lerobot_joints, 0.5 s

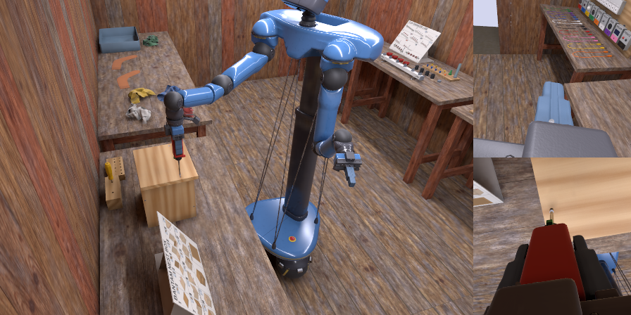R joints -12 75 30 0 -105 35, 739 -79 430, 1 0 -100, -40 -92 0, 46. L joints 48 -3 141 2 -63 -1, 400 561 444, 67 69 -26, 72 -70 0, 0. Torso joints 752. Base. Camera 1413 987 1300, -56 -58 -60, -73 69 2
{"right_j1.pos": -11.7, "right_j2.pos": 75.4, "right_j3.pos": 30.2, "right_j4.pos": -0.2, "right_j5.pos": -105.2, "right_j6.pos": 34.9, "right_grip.pos": 49, "left_j1.pos": 47.6, "left_j2.pos": -3.0, "left_j3.pos": 140.8, "left_j4.pos": 2.0, "left_j5.pos": -63.3, "left_j6.pos": -1.4, "left_grip.pos": 0, "t1.pos": 751.6, "forward.pos": 0.0, "left.pos": 0.0, "turn_left.pos": 0.0}

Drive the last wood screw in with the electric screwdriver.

{"right_j1.pos": -11.5, "right_j2.pos": 77.2, "right_j3.pos": 22.4, "right_j4.pos": -0.1, "right_j5.pos": -100.1, "right_j6.pos": 35.4, "right_grip.pos": 39, "left_j1.pos": 47.6, "left_j2.pos": -3.0, "left_j3.pos": 140.8, "left_j4.pos": 2.0, "left_j5.pos": -63.3, "left_j6.pos": -1.4, "left_grip.pos": 0, "t1.pos": 750.5, "forward.pos": -0.1, "left.pos": 0.0, "turn_left.pos": 0.0}
